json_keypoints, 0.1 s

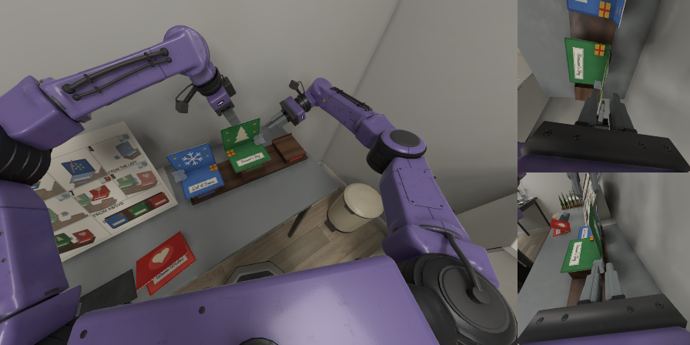R 614 -138 133, -23 88 -42, 96 28 4, 12. L 563 -3 228, 16 -32 -93, 96 28 8, 24. Base. Camera 120 -12 574, 55 -9 -83, -16 -99 0
{"right": {"points": [641.4, -242.9, 183.5, 598.1, -142.1, 132.3, 628.9, -133.3, 133.7]}, "left": {"points": [543.5, 35.4, 339.9, 584.5, 3.4, 229.5, 542.0, -8.8, 226.1]}, "base": [0.0, 0.0, 0.000]}

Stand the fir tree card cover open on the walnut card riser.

{"right": {"points": [625.6, -239.7, 192.4, 587.3, -138.8, 139.1, 606.4, -133.0, 140.0]}, "left": {"points": [541.5, 31.5, 333.8, 586.5, 1.2, 223.8, 538.3, -12.7, 219.5]}}
